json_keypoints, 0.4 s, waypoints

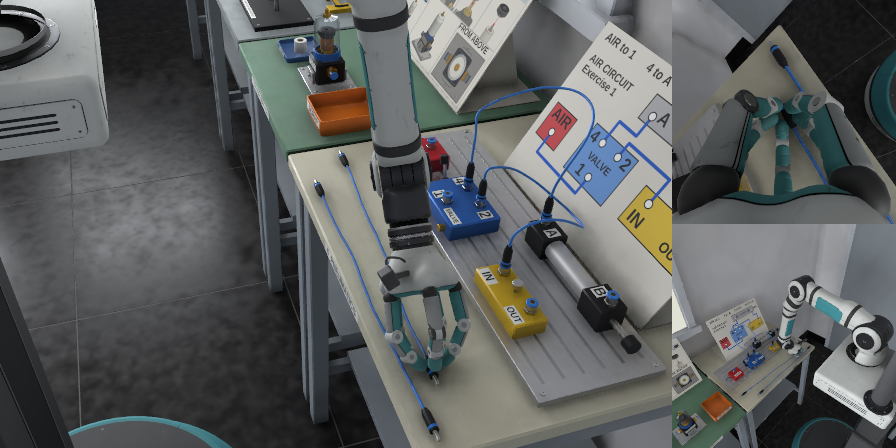R 508 -207 24, -4 -68 -73, 6 73 -68, 19, tips 0 -16 145, 14 -5 144, 13 13 146, -12 13 145, -15 -5 144. Base. Camera 206 -770 771, 22 74 -64, 96 -29 0
{"arm": {"points": [512.8, -125.6, 111.5, 506.7, -221.3, 36.8, 509.0, -193.0, 10.4], "thumb": [0.0, -16.2, 145.3], "index": [14.3, -4.6, 144.1], "middle": [12.5, 12.9, 145.8], "ring": [-12.5, 12.9, 145.5], "little": [-14.7, -4.9, 144.2]}, "base": [0.0, 0.0, 0.000]}

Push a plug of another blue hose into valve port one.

{"arm": {"points": [515.8, -121.4, 142.9, 530.1, -218.0, 70.2, 536.8, -187.6, 42.9], "thumb": [0.0, -18.2, 146.2], "index": [17.2, -5.6, 146.1], "middle": [10.5, 15.4, 146.8], "ring": [-10.5, 15.4, 146.6], "little": [-17.7, -5.9, 146.2]}}
